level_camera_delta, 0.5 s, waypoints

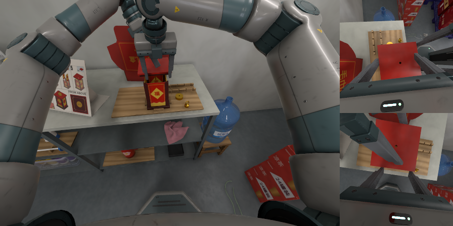R -50 259 456, -4 95 31, 99 0 13, 90. L -65 239 558, 43 90 -10, 13 -17 -98, 128. Base. Camera 1349, 0 75 67, 100 0 0

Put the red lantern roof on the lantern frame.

R500519505500501501500 L502521498497501500500 B500500500
